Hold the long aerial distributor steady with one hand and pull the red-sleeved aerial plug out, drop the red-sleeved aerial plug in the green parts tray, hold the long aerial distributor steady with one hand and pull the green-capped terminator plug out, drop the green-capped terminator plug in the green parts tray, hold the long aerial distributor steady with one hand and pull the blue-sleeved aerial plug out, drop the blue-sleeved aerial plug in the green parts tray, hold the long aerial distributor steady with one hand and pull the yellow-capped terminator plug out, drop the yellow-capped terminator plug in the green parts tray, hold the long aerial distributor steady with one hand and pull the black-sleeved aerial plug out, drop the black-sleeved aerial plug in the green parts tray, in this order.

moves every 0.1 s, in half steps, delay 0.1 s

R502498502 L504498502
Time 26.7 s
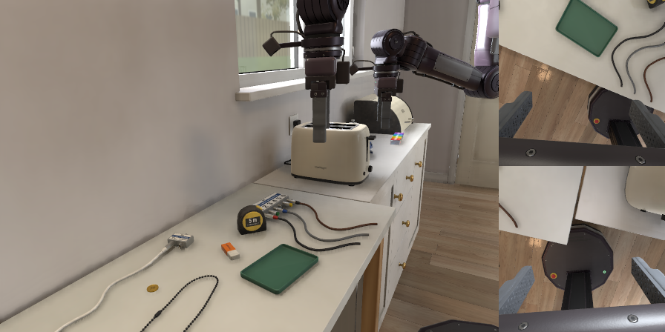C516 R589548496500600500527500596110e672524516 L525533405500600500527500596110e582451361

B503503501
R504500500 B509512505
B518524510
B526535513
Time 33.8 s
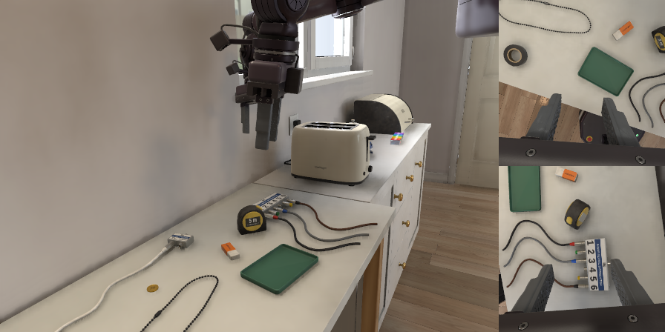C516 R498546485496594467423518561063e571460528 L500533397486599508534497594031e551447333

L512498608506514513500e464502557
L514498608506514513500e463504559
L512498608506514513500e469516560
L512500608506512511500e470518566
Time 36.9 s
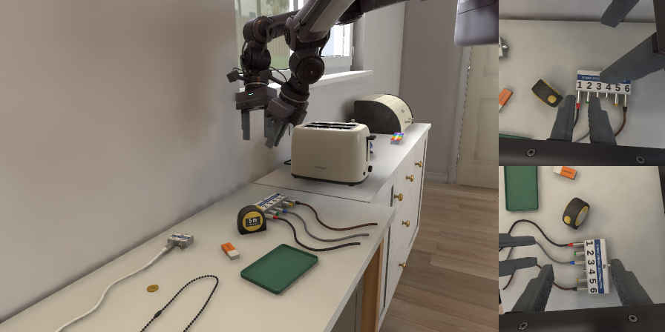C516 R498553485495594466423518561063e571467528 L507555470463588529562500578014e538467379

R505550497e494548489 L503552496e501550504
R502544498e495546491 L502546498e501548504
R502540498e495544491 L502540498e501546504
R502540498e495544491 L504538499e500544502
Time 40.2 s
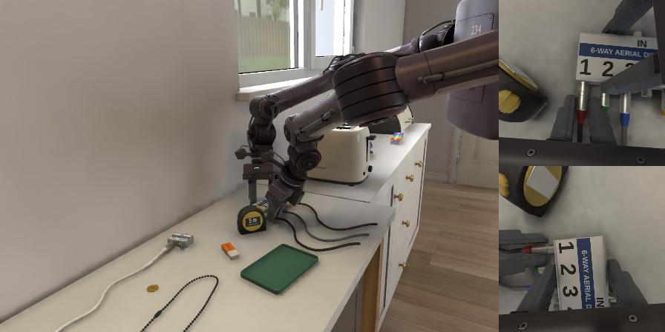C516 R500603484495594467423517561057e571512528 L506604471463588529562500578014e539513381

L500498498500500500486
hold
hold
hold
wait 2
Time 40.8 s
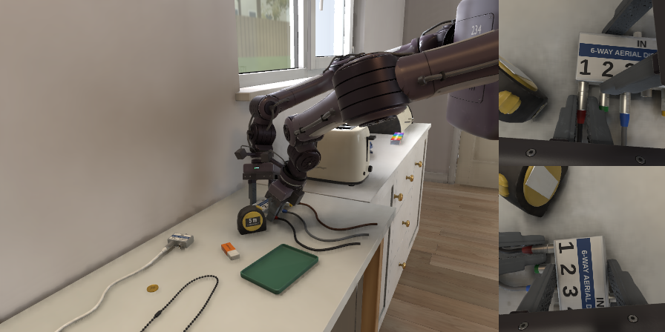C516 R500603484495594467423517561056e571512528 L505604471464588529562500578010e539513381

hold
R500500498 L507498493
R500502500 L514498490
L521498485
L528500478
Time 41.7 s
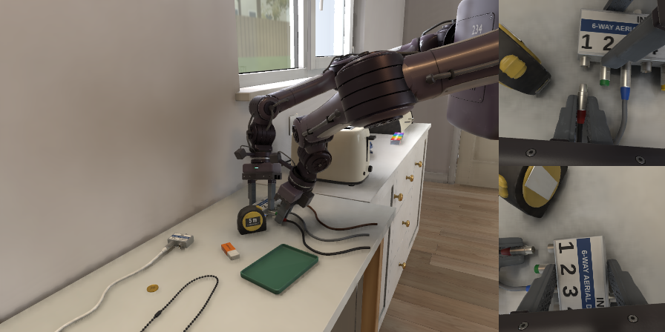C516 R499603484495594467423517561056e571512527 L511604466463588529562500578010e539512376

hold
hold
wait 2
L500482498
L500460498
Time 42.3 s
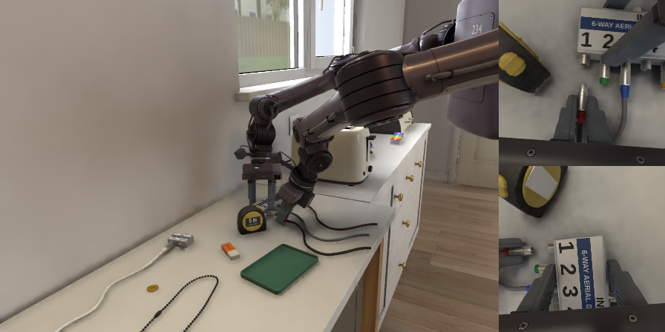C516 R499603484495594466423517561056e571512527 L511604466464588529562500578010e539511376

L502434498
L503418494500504500500e494458487
L503410482500514500500e495446469
L503414470500526500500
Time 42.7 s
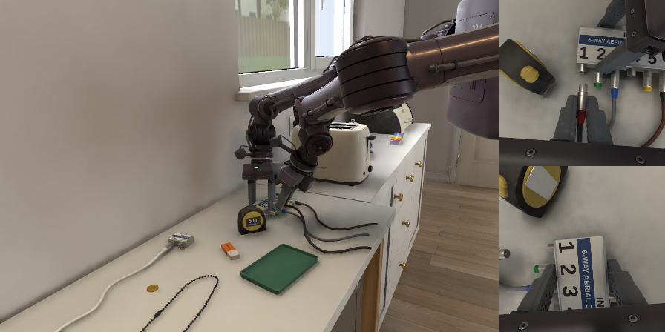C516 R499603484495594466423517561056e571512527 L511589465464588530564500576010e538502371

L504432454500532500500
L506452442500536500500
L507474438500536500500
L507490438500536500500
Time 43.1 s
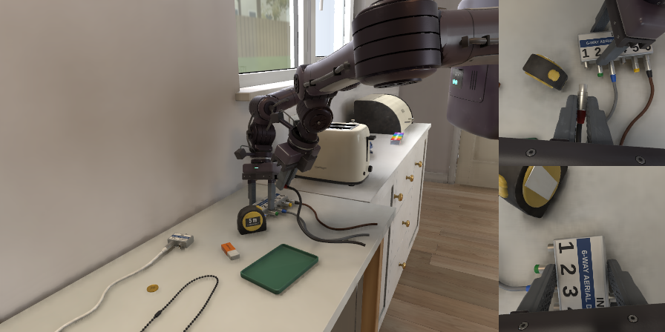C516 R499603484494594467423517561056e571512527 L512575455472588538581500558010e541496354

L507498436500536500500e526490431
L505500436500536500500
L505500436500536500500
L507500436500536500500
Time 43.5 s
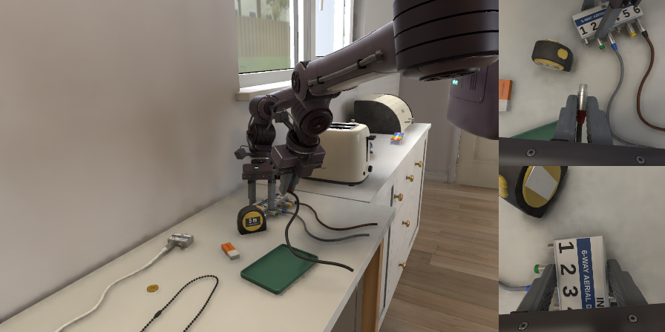C516 R499603484494594467423517561056e571512527 L513575441484588545594500534010e547494339

L507498436500536500500
L507500438498536500500
L507508438498536500500
L506520440500536500500e514492480
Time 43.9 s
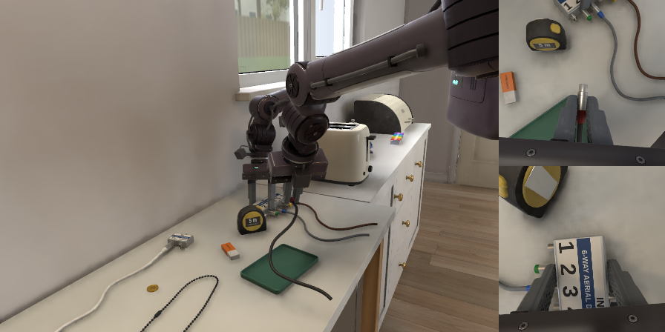C516 R499603484494594467423517561056e571512527 L514575427497588547600501506010e553494330

L505538446500534500500e506502491
L503554458500530500500e495514503
L504572474498518500500e487524514
L502576490498508502500e484530520
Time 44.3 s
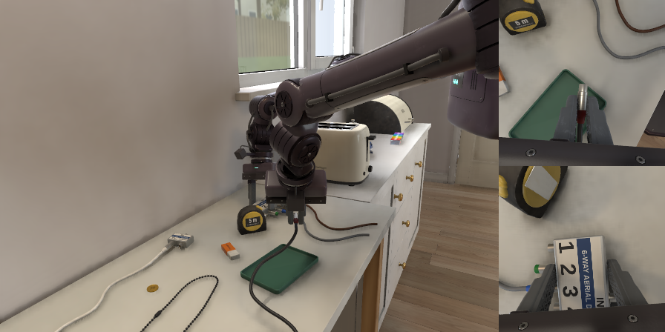C516 R499603484494594467423517561056e571512527 L515585416508588547598500482010e553496330

L502566498500502502500e487528518
L502548500e487520516
L502524500
L502508498
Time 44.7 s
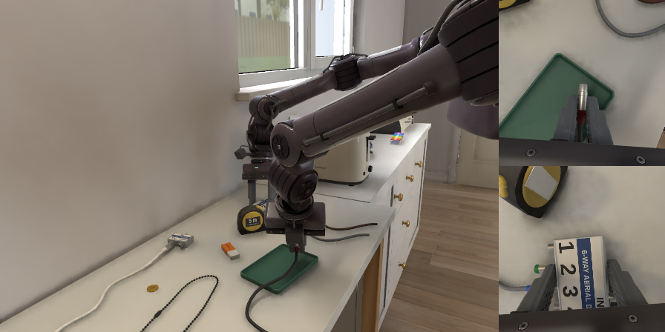C516 R499603484494594467423517561056e571512527 L515599415509588546598500481010e552500332

hold
hold
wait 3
L500498502
L499498504
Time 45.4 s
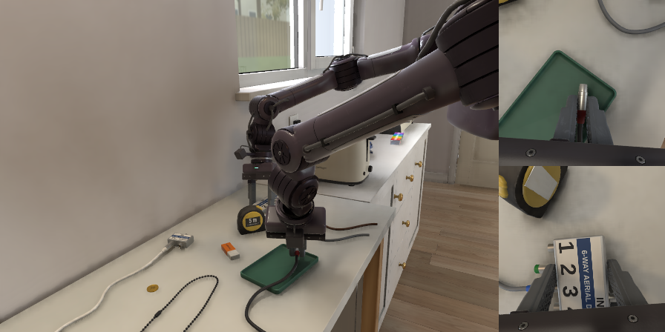C516 R499603484495594467423517561056e571512527 L515599415509588546598501481010e552500332

L502498502
hold
hold
L504510501500502500514
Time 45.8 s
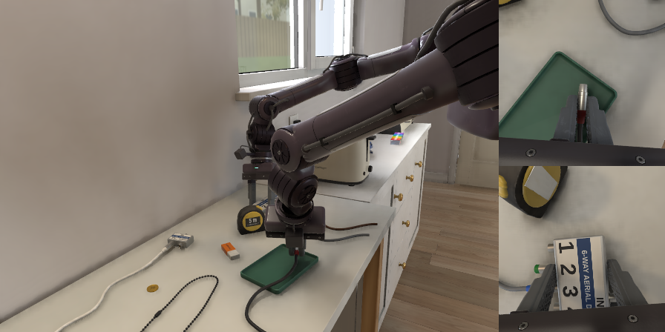C516 R499603484494594467423517561056e571512527 L515599416509588546598501481010e552500332

L508520501500502498511
L508514501
L504500501
L502482500
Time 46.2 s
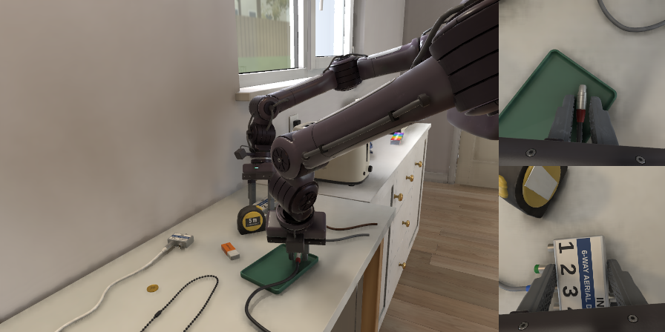C516 R499603484495594467423517561056e571512527 L516601416510588546598500480024e551502333

L500466500
L501448506500496500500
L502438514500488500500
L501450529500478500500
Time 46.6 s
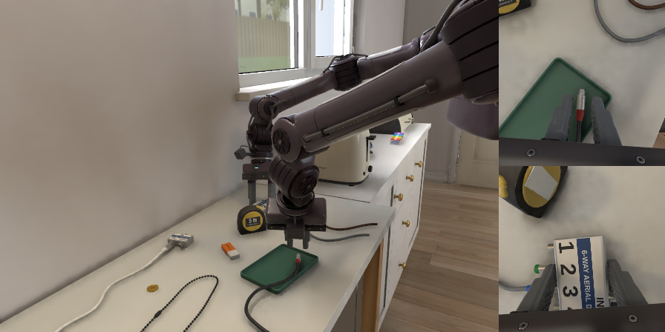C516 R499603484495594467423517561056e571512527 L516591417508588547599500484021e553498330

L500470545500470500493
L500488559498466500500
L498496569500464500500e473506538
L498498573500464500500
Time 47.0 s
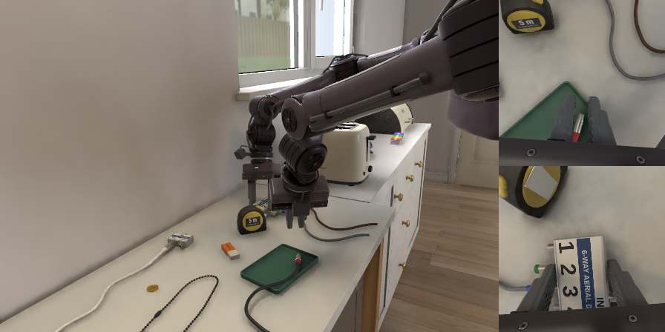C516 R499603484495594467423517561056e571512527 L515588429496588547600500510014e550499334

L498498571500464500500
L500498569500464500500
L498498569500464502500
L498500569500464502500
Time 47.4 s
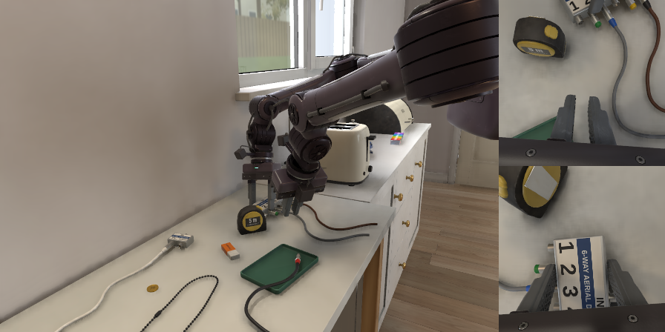C516 R499603484495594467423517561056e571512527 L514587445483588544593500536014e544502346

L498500571500462500500e473510574
L498498571500462500500
R504502499500500500500 L498498569500464500500
L496506568500464500500
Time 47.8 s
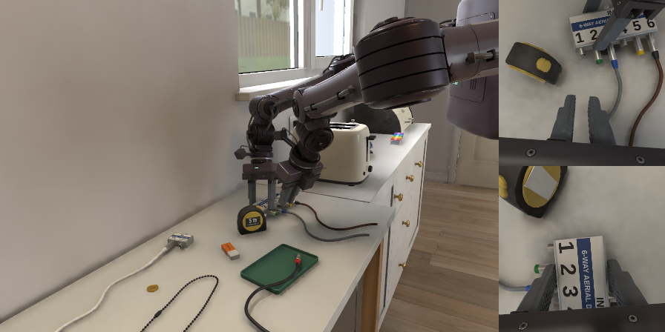C516 R499603484494594467423517561056e571512527 L514588461472589537579500561014e539505363

L493514566500466502500
L490530557500472500500
L486538544500478500500
L490530525500486502500e505516541
